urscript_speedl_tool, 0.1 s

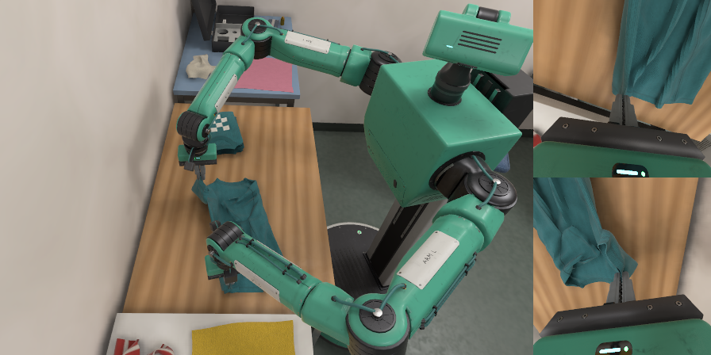R -165 873 743, 1 100 0, -99 1 -11, 3. L -54 933 420, 0 100 0, 97 0 24, 2. Base. Camera 999, 4 76 65, 100 -5 0

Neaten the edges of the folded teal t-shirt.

speedl(in_tool([-0.007, -0.076, 0.006, -0.11, -0.05, 0.11]), a=5) # right
rq_move(254) # right
speedl(in_tool([0.003, 0.047, 0.013, 0.07, -0.03, -0.01]), a=5) # left
rq_move(255) # left
set_base([0.000, 0.000, 0.00])
